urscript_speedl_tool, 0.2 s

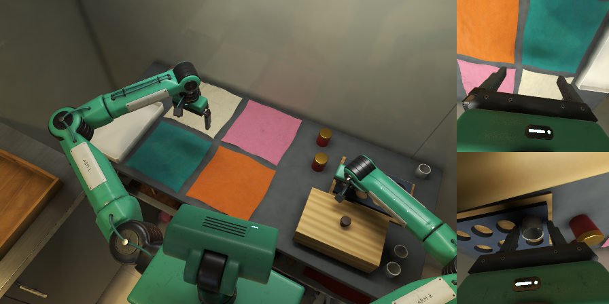R 420 1086 571, 15 95 28, -88 -1 48, 60. L -133 945 756, 0 100 0, -88 0 48, 110. Base. Camera 1132, -1 84 55, 100 1 0

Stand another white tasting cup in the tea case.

speedl(in_tool([-0.001, 0.000, 0.002, 0.00, 0.00, 0.00]), a=5) # right
rq_move(115) # right
speedl(in_tool([0.000, 0.000, 0.000, 0.00, 0.00, 0.00]), a=5) # left
rq_move(0) # left
set_base([0.000, 0.000, 0.00])
